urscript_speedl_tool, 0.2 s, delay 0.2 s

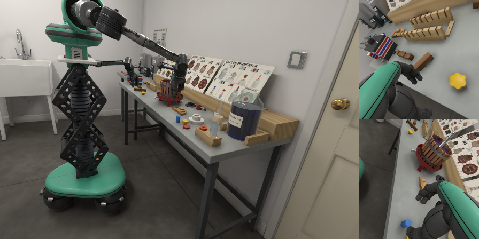R -8 249 1015, 0 100 2, -10 -2 99, 57, tips 15 11 124, 23 83 125, 6 83 125, -10 40 66, -21 39 59. L -353 329 1605, 1 100 0, -18 0 -98, 58, tips 15 -10 124, 24 -84 125, 6 -84 125, -10 -40 66, -22 -39 60. Base. Camera 1184, 4 35 94, 99 -10 0

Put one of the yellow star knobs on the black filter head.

speedl(in_tool([0.003, -0.003, 0.002, 0.00, 0.00, 0.00]), a=5) # right
rq_move(102) # right
set_thumb([0.000, 0.000, 0.000]) # right
set_index([0.000, 0.000, 0.000]) # right
set_middle([0.000, 0.000, 0.000]) # right
set_ring([0.000, 0.000, 0.000]) # right
set_little([0.000, 0.000, 0.000]) # right
speedl(in_tool([0.000, 0.000, 0.000, 0.00, 0.00, 0.00]), a=5) # left
rq_move(99) # left
set_thumb([0.000, 0.000, 0.000]) # left
set_index([0.000, 0.000, 0.000]) # left
set_middle([0.000, 0.000, 0.000]) # left
set_ring([0.000, 0.000, 0.000]) # left
set_little([0.000, 0.000, 0.000]) # left
set_base([0.000, 0.000, 0.00])
